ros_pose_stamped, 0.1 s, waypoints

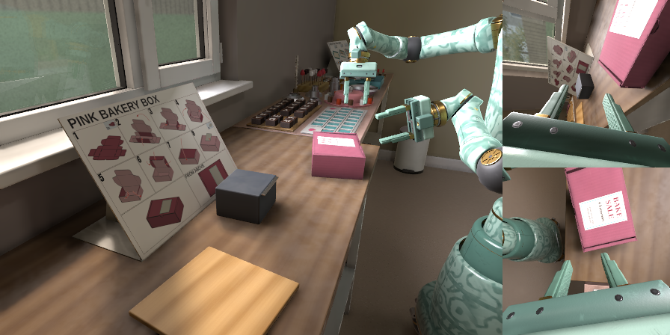R 507 -173 179, -2 34 -94, 100 3 -1, 50. L 451 71 157, 94 20 -28, -28 -1 -96, 60. Base. Camera 617 1012 425, 19 -90 -39, -98 -20 0
right_pose: {position: {x: 0.5071, y: -0.1729, z: 0.1790}, orientation: {x: -0.687, y: -0.706, z: -0.118, w: 0.126}}
right_gripper: {position: 0.0500}
left_pose: {position: {x: 0.4512, y: 0.0705, z: 0.1570}, orientation: {x: -0.609, y: 0.517, z: -0.368, w: 0.475}}
left_gripper: {position: 0.0603}
base: {forward: 0.0000, left: 0.0000, turn_left: 0.000}

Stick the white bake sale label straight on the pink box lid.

right_pose: {position: {x: 0.5078, y: -0.1727, z: 0.1787}, orientation: {x: -0.684, y: -0.708, z: -0.120, w: 0.125}}
left_pose: {position: {x: 0.4482, y: 0.0851, z: 0.1660}, orientation: {x: -0.609, y: 0.516, z: -0.368, w: 0.477}}
